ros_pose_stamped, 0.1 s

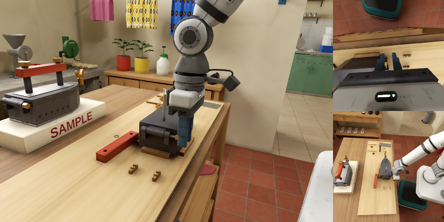R 421 133 904, 0 0 -100, -27 96 0, 20. Camera 175 529 1139, 57 -75 -34, -78 -62 5
pose: {position: {x: 0.4211, y: 0.1334, z: 0.9041}, orientation: {x: -0.137, y: 0.991, z: 0.000, w: 0.001}}
gripper: {position: 0.0204}

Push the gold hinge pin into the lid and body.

pose: {position: {x: 0.4275, y: 0.1401, z: 0.9041}, orientation: {x: -0.137, y: 0.991, z: 0.000, w: 0.000}}
